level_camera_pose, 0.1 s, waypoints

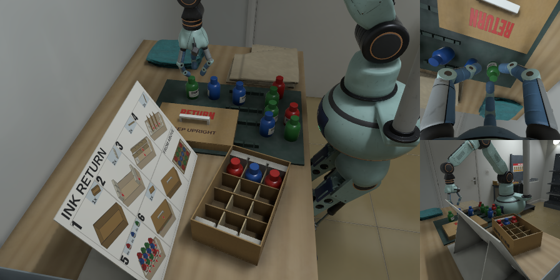R -56 572 928, 1 100 0, -91 1 40, 37, tips 0 -26 146, 23 13 146, -23 14 146. Base. Camera 732, -1 69 72, 100 1 0
R486643482501600500409501540037t500500500i500500500m500500500 B500500500

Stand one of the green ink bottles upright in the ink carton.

R482649497499600500408499540037i500499500 B500500501
